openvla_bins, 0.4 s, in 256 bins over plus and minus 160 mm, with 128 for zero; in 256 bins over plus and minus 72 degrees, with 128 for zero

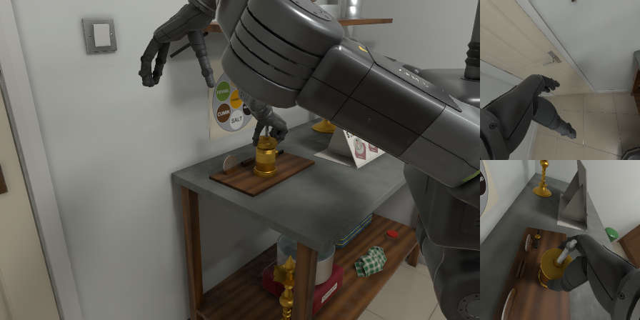R 88 -65 1190, -18 75 64, 86 -19 47, 71, tips 15 5 125, 23 92 126, 6 91 125, -10 43 56, -22 42 51. L -112 -153 686, 0 92 38, 97 9 -23, 96, tips 15 12 123, 21 -106 124, 4 -106 125, -13 -107 122, -28 -104 102. Base. Camera 530, 0 -92 -38

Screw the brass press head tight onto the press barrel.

128 134 131 128 128 128 150 128 128 128 128 128 128 128 128 128 128 128 128 128 128 128 128 128 128 128 128 128 255 128 128 128 128 128 128 128 128 128 128 128 128 128 128 128 128 128 128
